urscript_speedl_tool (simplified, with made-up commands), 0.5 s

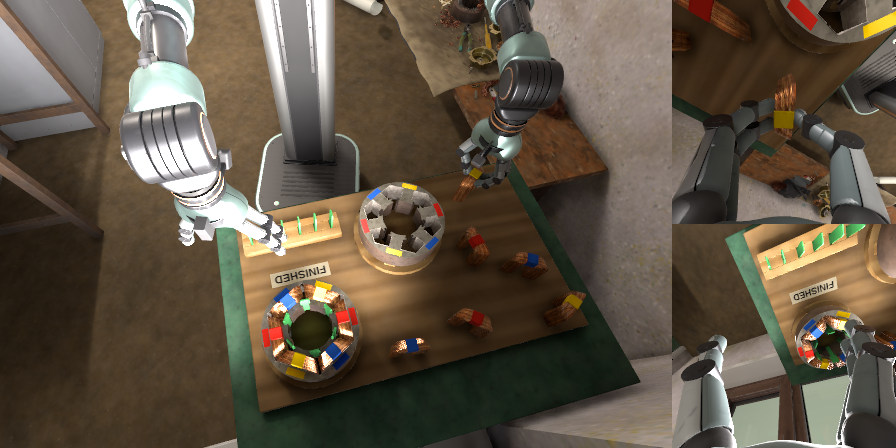R -162 509 230, 0 100 0, 100 0 -5, 126, tips 0 -75 146, 12 74 147, -12 74 147. L 294 620 433, 0 100 -1, -74 0 68, 16, tips 0 17 145, 12 -16 146, -12 -16 146. Base. Camera 756, 0 89 45, 100 0 0

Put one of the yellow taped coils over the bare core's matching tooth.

right: speedl(in_tool([0.000, 0.000, 0.000, 0.00, 0.00, 0.00]), a=5)
right: rq_move(0)
right: set_thumb([0.000, 0.000, 0.000])
right: set_index([0.000, 0.000, 0.000])
right: set_middle([0.000, 0.000, 0.000])
left: speedl(in_tool([0.067, 0.046, -0.100, 0.03, 0.01, 0.86]), a=5)
left: rq_move(252)
left: set_thumb([0.000, 0.000, 0.000])
left: set_index([0.000, 0.000, 0.000])
left: set_middle([0.000, 0.000, 0.000])
set_base([0.000, 0.000, 0.000])
